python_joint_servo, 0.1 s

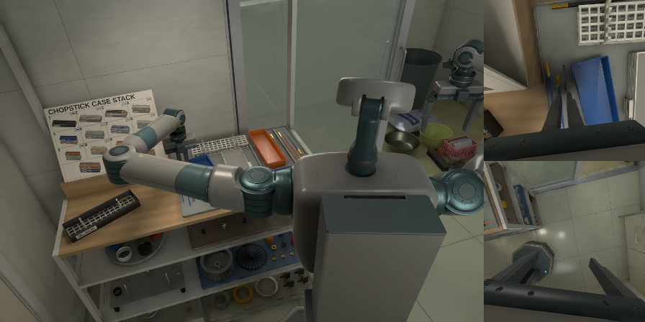R joints 133 65 -112 117 -67 98 -130, 469 -378 278, 0 0 -100, 0 -100 0, 128. L joints 90 78 -96 96 -91 84 41, 520 584 47, 0 0 -100, 39 -92 0, 13. Torso joints 650. Base. Camera -570 186 951, 78 11 -61, 8 -99 -7
right.servo_j([2.319, 1.134, -1.948, 2.045, -1.162, 1.709, -2.261])
right.gripper.move(0.128)
left.servo_j([1.578, 1.370, -1.681, 1.674, -1.582, 1.468, 0.711])
left.gripper.move(0.013)
torso.move(0.650)
base.move(0.000, 0.000, 0.000)

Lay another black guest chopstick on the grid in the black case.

right.servo_j([2.320, 1.135, -1.948, 2.046, -1.161, 1.709, -2.261])
left.servo_j([1.564, 1.353, -1.684, 1.675, -1.590, 1.448, 0.685])
base.move(0.000, 0.000, -0.001)
